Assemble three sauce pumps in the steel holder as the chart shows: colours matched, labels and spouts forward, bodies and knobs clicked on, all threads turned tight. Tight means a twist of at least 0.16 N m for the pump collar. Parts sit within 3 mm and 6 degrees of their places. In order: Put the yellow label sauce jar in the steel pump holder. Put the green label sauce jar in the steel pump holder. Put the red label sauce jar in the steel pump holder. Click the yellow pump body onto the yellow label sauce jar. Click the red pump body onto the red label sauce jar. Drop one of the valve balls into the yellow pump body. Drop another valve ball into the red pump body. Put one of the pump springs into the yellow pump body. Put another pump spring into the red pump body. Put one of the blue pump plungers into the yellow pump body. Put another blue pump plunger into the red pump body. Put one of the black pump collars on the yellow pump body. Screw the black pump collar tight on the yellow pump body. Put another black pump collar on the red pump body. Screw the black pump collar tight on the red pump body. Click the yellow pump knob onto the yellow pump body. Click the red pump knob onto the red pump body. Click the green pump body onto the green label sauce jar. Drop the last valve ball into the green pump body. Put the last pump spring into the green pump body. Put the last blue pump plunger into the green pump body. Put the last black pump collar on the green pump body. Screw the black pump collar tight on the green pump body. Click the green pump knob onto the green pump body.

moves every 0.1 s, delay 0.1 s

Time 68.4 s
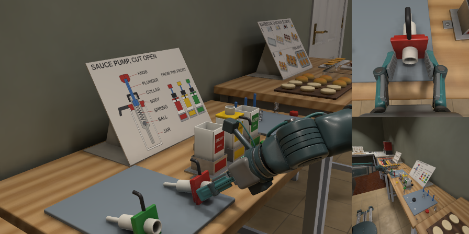C517 R515595430437562547560500580050e575554408

R500500500500500500460
R500500500500500500460
R500500500500500500460
R500500500500500500468
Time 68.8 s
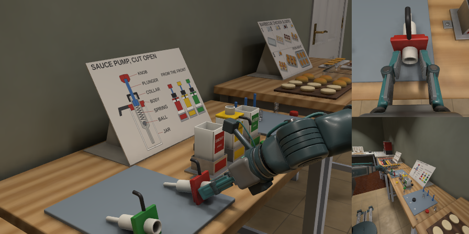C517 R515595430437562547560500580026e575554408

hold
hold
hold
R500486500495505502500
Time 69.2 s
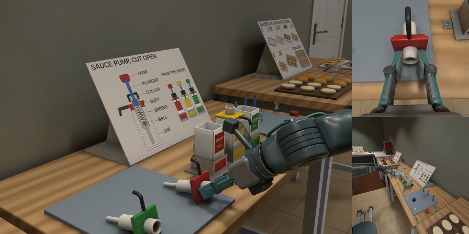C517 R515595430437562547560500580026e575554408

R500470501489510505500
R500456503480518510500
R501451506473525513500
R501450509469530516500
